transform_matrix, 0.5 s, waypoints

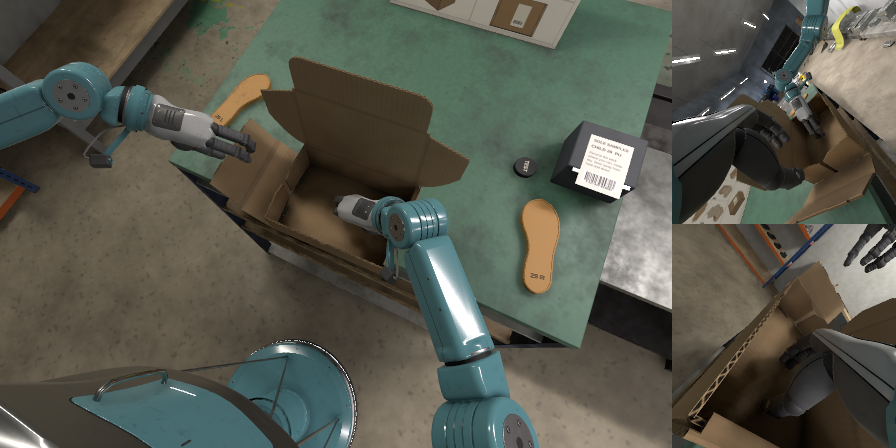R 524 -43 18, 18 0 -98, 8 100 2, 60, tips 15 9 124, 21 84 125, 4 84 125. L 489 182 184, 25 -27 -93, -19 93 -33, 46, tips 16 -17 124, 21 -77 125, 4 -78 126. Base. Camera 309 -160 707, 26 22 -94, 45 -89 -8
right matrix: -0.980 0.080 0.183 0.524 0.081 0.997 0.001 -0.043 -0.183 0.015 -0.983 0.018; gripper: 0.060; thumb: 0.015 0.009 0.124; index: 0.021 0.084 0.125; middle: 0.004 0.084 0.125
left matrix: -0.947 -0.194 0.254 0.489 -0.263 0.925 -0.273 0.182 -0.182 -0.326 -0.928 0.184; gripper: 0.046; thumb: 0.016 -0.017 0.124; index: 0.021 -0.077 0.125; middle: 0.004 -0.078 0.126
base: 0.000 0.000 0.000

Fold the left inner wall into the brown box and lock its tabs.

right matrix: -0.982 0.084 0.171 0.521 0.087 0.996 0.012 -0.045 -0.169 0.027 -0.985 0.007; gripper: 0.059; thumb: 0.024 0.010 0.125; index: 0.022 0.084 0.125
left matrix: -0.924 -0.224 0.309 0.491 -0.308 0.916 -0.256 0.287 -0.226 -0.332 -0.916 0.146; middle: 0.004 -0.079 0.126
